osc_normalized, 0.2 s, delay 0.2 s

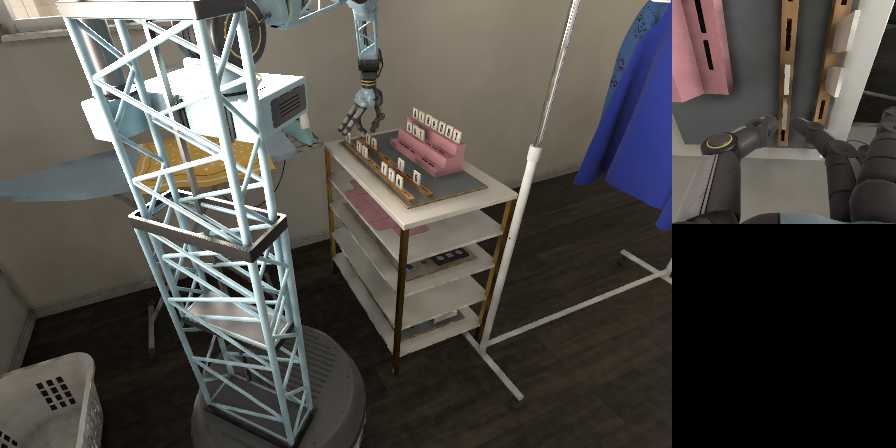R 896 10 93, 0 0 -100, -73 68 0, 16, tips 0 -20 176, 30 125 157, 0 19 178, -30 118 163. Base. Camera -605 -570 709, 73 37 -57, 42 -90 -4

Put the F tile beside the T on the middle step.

[-0.005, -0.001, -0.066, 0.000, 0.000, 0.000, 0.90, 0.000, 0.033, 0.001, 0.000, 0.000, 0.000, 0.000, -0.038, -0.006, 0.000, 0.000, 0.000, 0.000, 0.000, 0.000]
